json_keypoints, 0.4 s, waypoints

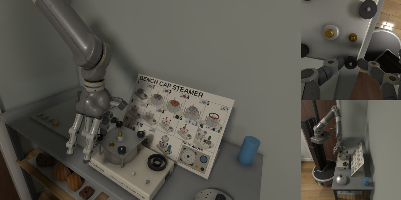R 430 -6 940, 0 0 -100, -80 -59 0, 25, tips 0 -26 176, 30 104 172, 0 23 178, -30 104 172. Base. Camera 282 -511 1342, 51 73 -45, 84 -54 7
{"arm": {"points": [429.5, -6.8, 1059.6, 448.1, 7.1, 939.7, 411.6, -20.0, 939.5], "thumb": [0.0, -25.7, 175.8], "index": [30.3, 104.2, 172.2], "middle": [0.0, 23.1, 177.5], "ring": [-30.3, 103.8, 172.1]}, "base": [0.0, 0.0, 0.000]}

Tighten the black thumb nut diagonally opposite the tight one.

{"arm": {"points": [429.3, -6.8, 1059.5, 451.7, 9.9, 939.6, 407.5, -22.8, 939.4], "thumb": [0.0, -30.0, 176.0], "index": [30.3, 122.9, 158.5], "middle": [0.0, 27.4, 177.8], "ring": [-30.3, 122.4, 159.5]}}
